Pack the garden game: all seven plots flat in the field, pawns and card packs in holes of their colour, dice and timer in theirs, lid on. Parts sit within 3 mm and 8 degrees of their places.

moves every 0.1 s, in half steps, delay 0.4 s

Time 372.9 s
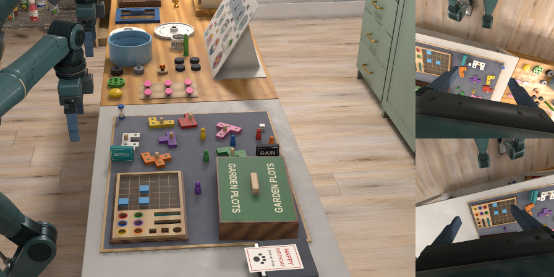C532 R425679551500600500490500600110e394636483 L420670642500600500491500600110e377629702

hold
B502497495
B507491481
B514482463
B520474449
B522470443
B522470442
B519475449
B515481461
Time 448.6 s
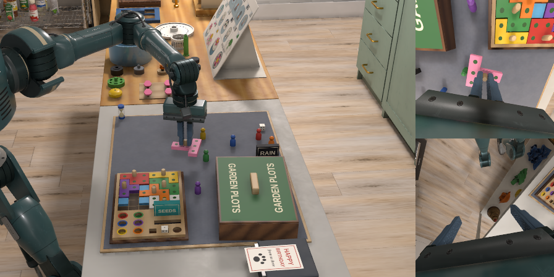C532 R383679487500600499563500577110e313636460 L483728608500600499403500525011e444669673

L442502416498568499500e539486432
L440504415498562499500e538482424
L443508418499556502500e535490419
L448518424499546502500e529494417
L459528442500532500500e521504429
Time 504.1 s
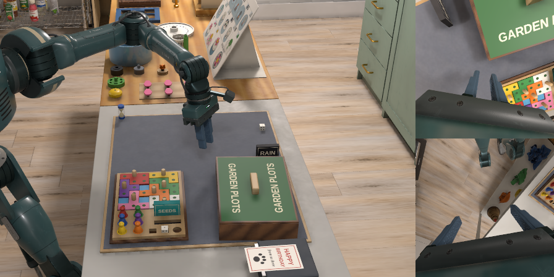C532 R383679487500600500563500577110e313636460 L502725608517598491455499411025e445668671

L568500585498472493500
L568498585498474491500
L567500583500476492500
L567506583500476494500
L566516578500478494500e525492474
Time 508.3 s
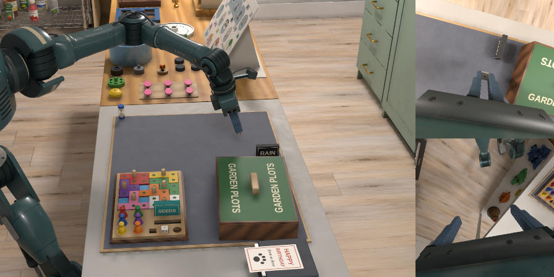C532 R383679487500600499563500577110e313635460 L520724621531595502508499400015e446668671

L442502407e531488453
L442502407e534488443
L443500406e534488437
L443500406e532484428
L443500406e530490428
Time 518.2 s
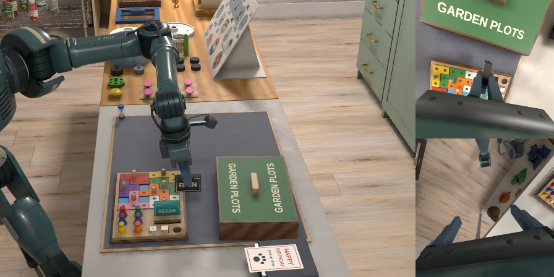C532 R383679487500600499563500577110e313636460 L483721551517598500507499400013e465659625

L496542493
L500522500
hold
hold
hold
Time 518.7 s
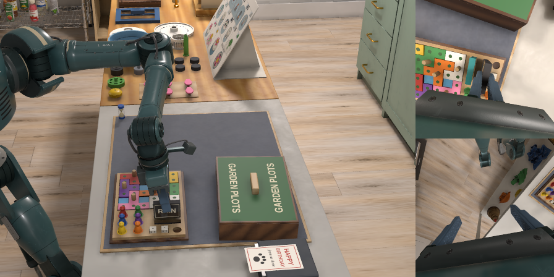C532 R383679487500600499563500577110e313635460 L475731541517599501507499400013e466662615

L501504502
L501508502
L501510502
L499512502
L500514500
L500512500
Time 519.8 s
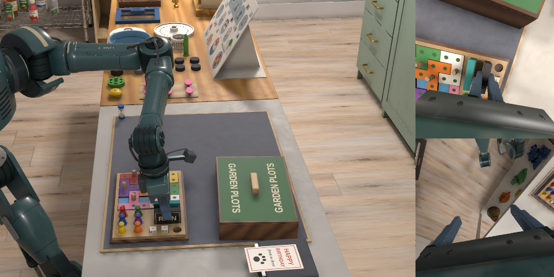C532 R383679487500600499563500577110e313635460 L475736541517599500507499400013e466665615

hold
L500500500500500500500
L500498500
L500482500
L500462500
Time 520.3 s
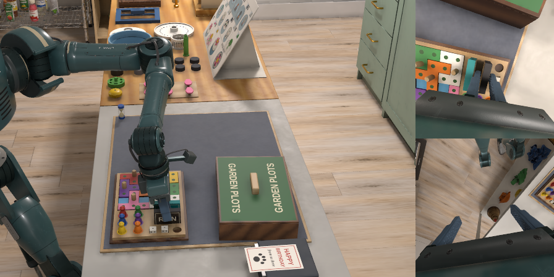C532 R383679487500600499563500577110e313635460 L475736541517599501507500400020e466665614

L499436504
L495422517
L485438550499502504500
L473470584500504506500
L469490602502504509500e488496601
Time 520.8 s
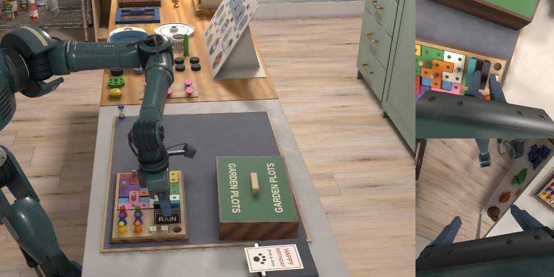C532 R383679487500600499563500577110e313635460 L475731542517599501507499400020e466663615

L469498603501504511500
L466500605500506513500
L466502607500506513500
L466502605500506513500
L466500605500506513500
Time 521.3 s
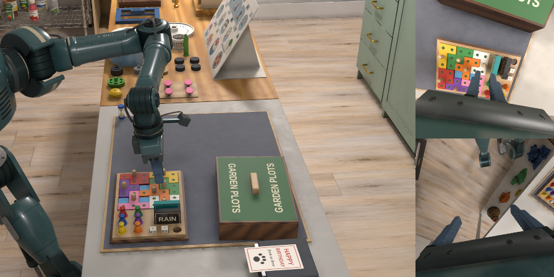C532 R383679487500600500563500577110e313635460 L469719560513599500505499400020e464659632

L467500603502506513500
L468500605502506515500
L466500605502508515500
L466500605502508515500
L467500603502508515500e409536567
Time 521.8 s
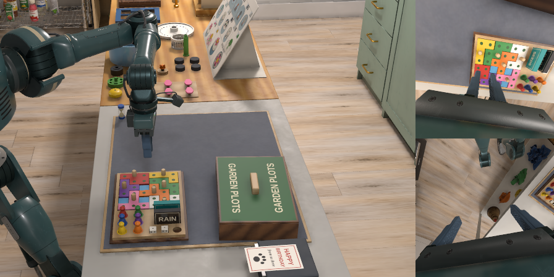C532 R383679487500600500563500577110e313635460 L460720588502600499499499400020e453664661

L467500603502506515500e406540555
L466500605504506516500e404530548
L466500605504508514500e401498543
L468500607502508513500e397472538
L468498605502506513500e402454529
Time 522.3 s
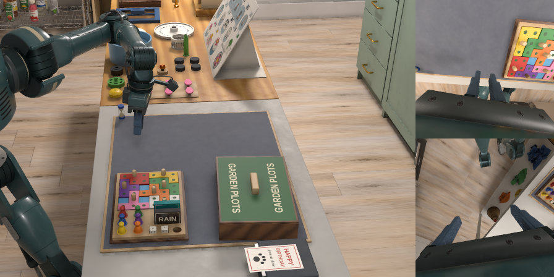C532 R383679487500600500563500577110e312635460 L451720616488599500492499400020e431672684

L469498603503506511500e407444516
L469500603503506511500e416434508
L469502603503506511500e427434499
L469510602503504509500e433434494
L472526594504504507500e448456493
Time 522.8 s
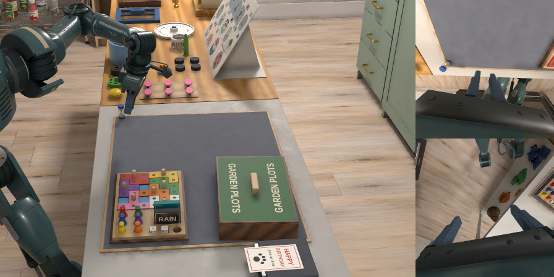C532 R383679487500600499563500577110e313636460 L441720647475597502486499401020e397667695

L478538579502504507500e470480495
L488544548e490502499
L495538515
L499524502
hold
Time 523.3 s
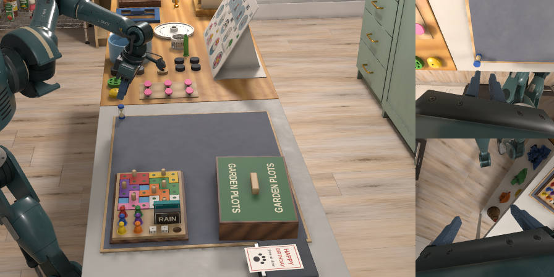C532 R383679487500600500563500577110e313636460 L433725673467594505482499402020e382654694

hold
hold
L501500498500502500509
hold
hold
hold
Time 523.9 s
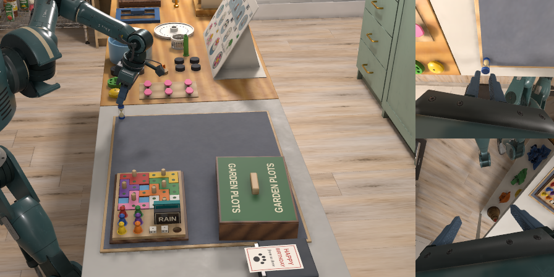C532 R383679487500600499563500577110e313635460 L432730675467594506481499402020e382655695

L498506499
L498514499
L498524499
L500532500
L500532500
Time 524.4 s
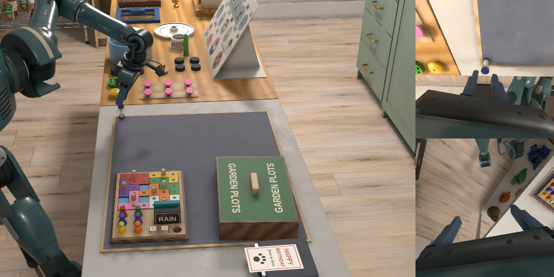C532 R383679487500600499563500577110e313635460 L432730675467594506481499402029e382655695

L500526500
L500516500
L500506500
hold
hold
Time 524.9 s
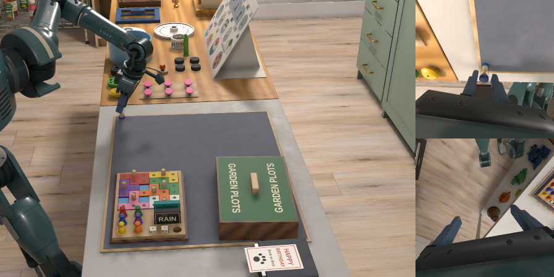C532 R383679487500600499563500577110e313635460 L432738675467594506481499402029e385657695

L500500500500500500486
hold
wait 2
L500490500e498504499
L501474498500498500495e487500500
L503450490500496500500e488496498
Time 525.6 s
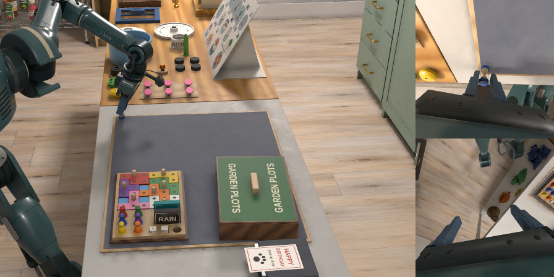C532 R383679487500600499563500577110e313635460 L432739675467594506481499402020e385657695

L507428475500490500500
L515428450501484502500
L525442424501480502500
L530466407500478500500e560506501
L532484399498478499500e573518499
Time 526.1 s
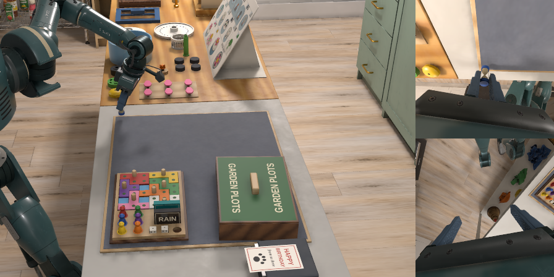C532 R383679487500600499563500577110e313636460 L433731673467594505483499401019e383656695

L534494395498474499500e583520494
L536498394500472500500
L536502396500472500500
L536502396498470499500
L534500395498468499500
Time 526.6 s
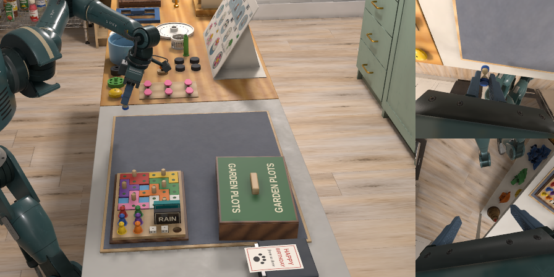C532 R383679487500600499563500577110e313635460 L440720651466594499502500400019e400658694

L533500397500468500500
L536500396500468500500
L536500396498468499500
L536502396498466499500
L535502398500466500500
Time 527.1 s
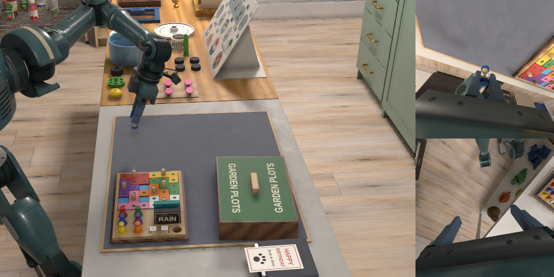C532 R383679487500600499563500577110e313635460 L449720623467594490529500404019e424662687

L537500396500468500500
L537500396501468498500
L536500396501468498500
L536500396498470499500e552516426
L536500400498472499500e546506422
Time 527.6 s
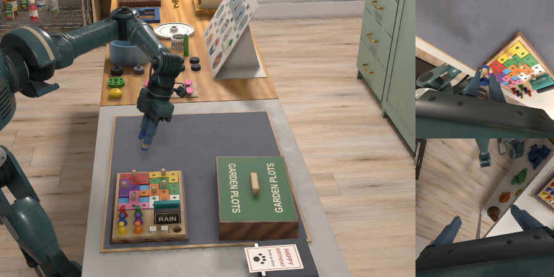C532 R383679487500600499563500577110e313635460 L459720595471594480556500417019e445670672

L537500398501472498500e541512418
L536500396501474498500e537514411
L535502398500476500500e531508411
L536504400498478499500
L537506398498480499500
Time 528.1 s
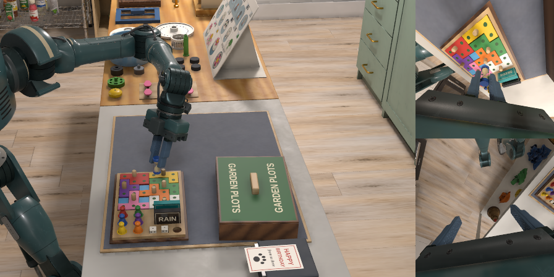C532 R383679487500600499563500577110e313635460 L469719567478594473577500436019e459674650

L530524415501486498500
L519552443501490498500
L511562472
L505554491
L502536501
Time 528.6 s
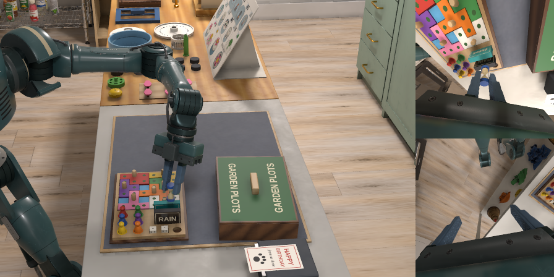C532 R383679487500600499563500577110e313635460 L479720539483594469588501453019e466677626

L499516502
L499504502
hold
hold
L499502502
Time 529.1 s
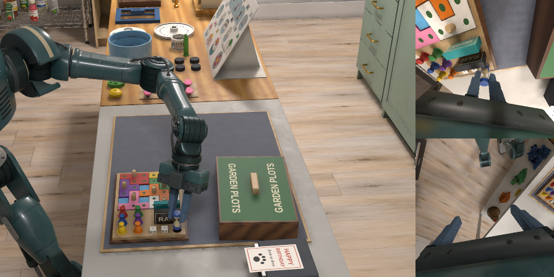C532 R383679487500600499563500577110e313635460 L481733533485594469590500456019e465682622

L499506502498500499500
L499508502
L502508501
L502510501
L500512500
hold
L500502500
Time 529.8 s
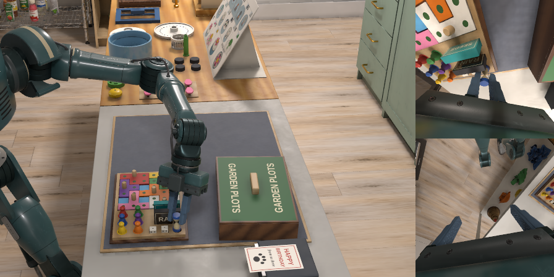C532 R383679487500600499563500577110e313635460 L481734534485594468590499456019e465682623

hold
hold
L500502500500500500510
L500502500500500500508
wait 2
L500490500
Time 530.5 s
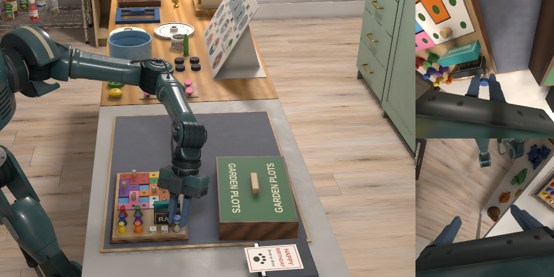C532 R383679487500600499563500577110e313635460 L481736534485594468590499456019e465683623

L500474500
L503450503502510501500
L507426506505526497500
L520422516508550494500
L541438531511576491500
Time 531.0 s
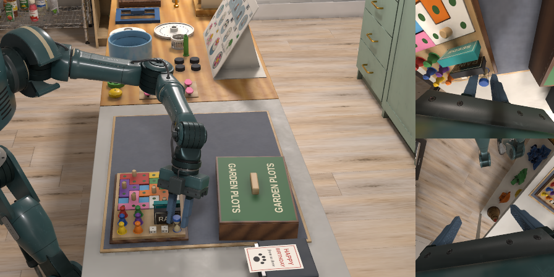C532 R383679487500600499563500577110e313635460 L481735534485594468590499456027e465682623

L554462541510590486500
L558478544509596484500
L560490543508598481500
L559496539504596480500
L558500536499596481500
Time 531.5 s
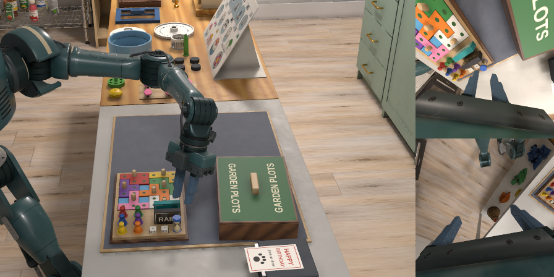C532 R383679487500600499563500577110e313635460 L487718539479596482562499421027e466673615

L559500534496598480500
L561500533491598481500
L561502533491598483500
L561504533488598486500
L563504534485598487500
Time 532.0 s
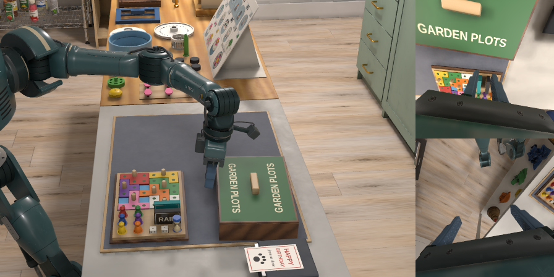C532 R383679487500600499563500577110e313635460 L503716550490600501477498403027e466669612

L564508536482594490500
L566518537483588495500
L554526529487568496500
L527534514492538498500
L507528504
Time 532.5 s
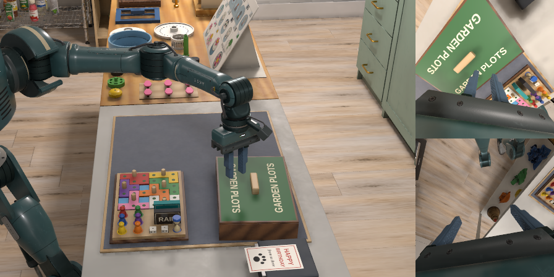C532 R383679487500600499563500577110e313635460 L520716559503600491409499459027e466670619

L501514498501504498500
hold
L498500499500500500500
hold
L500504500
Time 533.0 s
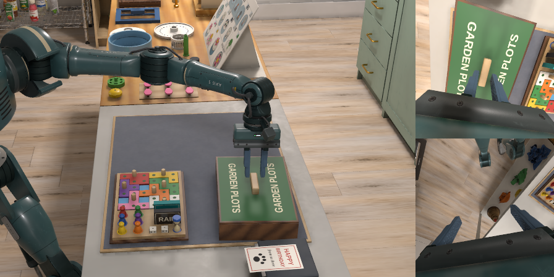C532 R383679487500600499563500577110e313635460 L529723564500598482400499498027e466673616

L500510500
L498518499498500499500
L498522499
L500522500
L500518500
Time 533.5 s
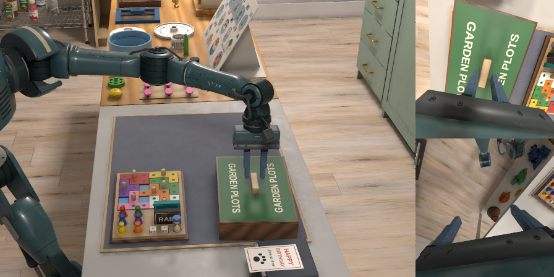C532 R383679487500600499563500577110e313635460 L529724564500598482400500498027e466673616

L500512500
hold
hold
hold
L500500500500500500481
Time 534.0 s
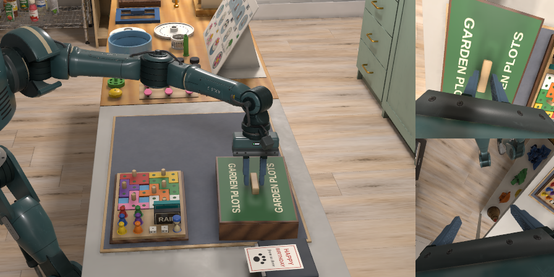C532 R383679487500600499563500577110e313635460 L528729564500598481400500498027e466675617

hold
hold
hold
hold
hold
L499492502
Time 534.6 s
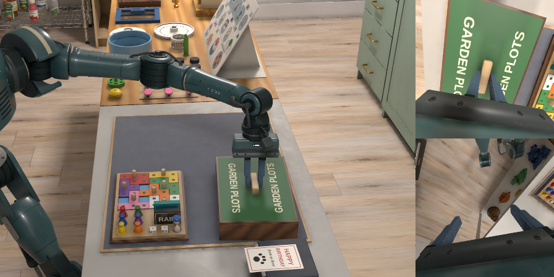C532 R383679487500600499563500577110e313635460 L528729564500598481400500498018e466675617

L499476502
L492450500
L474426496
L451424498501498498500
L425440498
L407462497500498500500
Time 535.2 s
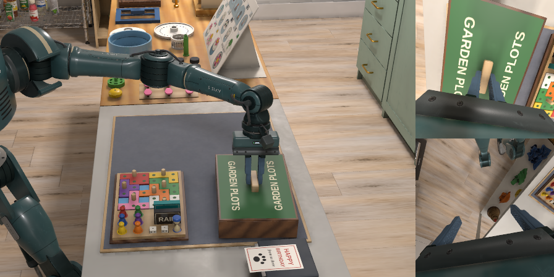C532 R383679487500600500563500577110e313635460 L528725564500598481400500498018e466673618

L397480496499498502500
L394492497499498502500
L394498497499498502500e489494549
L395500495499498502500
L393500495499498502500
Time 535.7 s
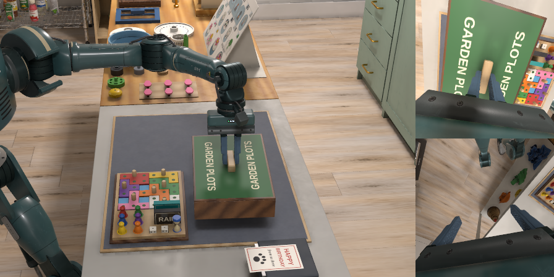C532 R383679487500600500563500577110e313635460 L510712563502598482400501497018e465670631

L395502495
L397506496499498502500
L405520496
L421538497
L446548498
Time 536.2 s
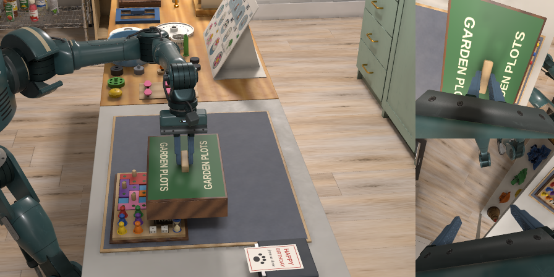C532 R383679487500600500563500577110e313636460 L479712562502598482400501494018e462670645

L475544499500500500500
L494528498
L498512499
hold
L500498500
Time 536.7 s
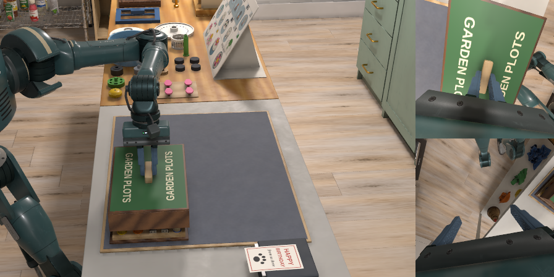C532 R383679487500600499563500577110e313636460 L462720562502598482400500493018e461672647

hold
L500500500
L500504500499500502500
L500510500
L502512501
L500514500
L500514500
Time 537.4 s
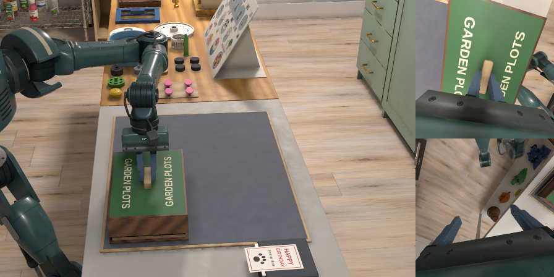C532 R383679487500600499563500577110e313636460 L462723562502598482400501493018e461673647

L500510500
L500504500
hold
hold
L500504500500500500510
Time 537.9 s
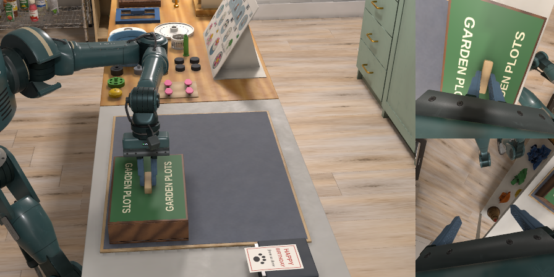C532 R383679487500600499563500577110e313636460 L462727562501598481400500493018e461675647

L500504500500500500507
hold
hold
L500490500
L500472500
L500448500
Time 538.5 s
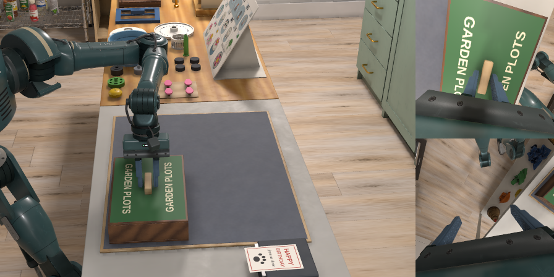C532 R383679487500600499563500577110e313636460 L462728562501598481400500493025e461675647

L500426500
L500426500
L500444500
L500468500e503482497
hold
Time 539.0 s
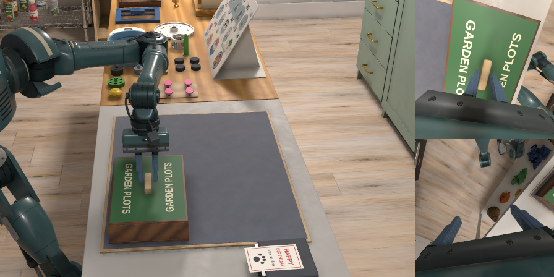C532 R383679487500600499563500577110e313636460 L462720562501598481400500493025e461672647

L500498500
hold
hold
hold
hold
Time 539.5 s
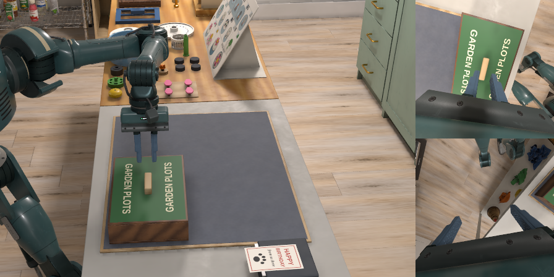C532 R383679487500600499563500577110e313635460 L462709562501598481400500493025e461669646

hold
hold
hold
hold
hold
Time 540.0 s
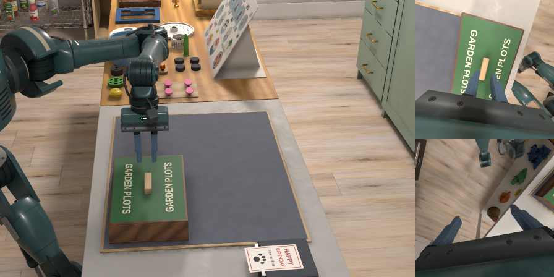C532 R383679487500600499563500577110e313636460 L462709562501598481400500493025e461669646

hold
hold
hold
hold
hold
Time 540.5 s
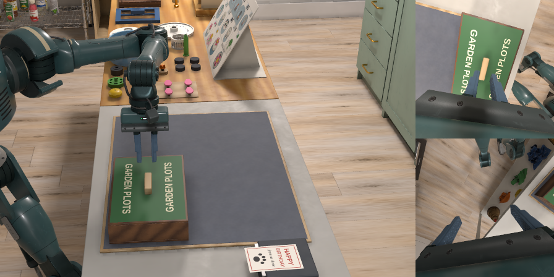C532 R383679487500600499563500577110e313636460 L462709562501598481400500493025e461669646

done
